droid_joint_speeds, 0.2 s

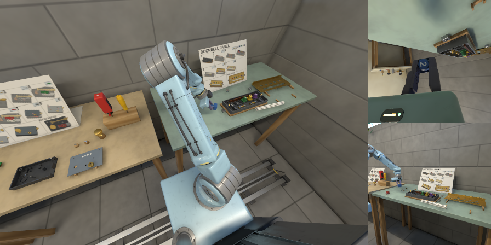R joints -24 39 -50 114 -29 55 97, 445 -195 94, -33 -55 -77, 85 -52 1, 19. Torso joints 475. Base. Camera 9 158 615, 57 -23 -79, -38 -93 0

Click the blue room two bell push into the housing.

[0.00, 0.00, 0.00, -0.02, 0.00, 0.02, -0.01, 0.86, 0.000, 0.000, -0.060, 0.00]
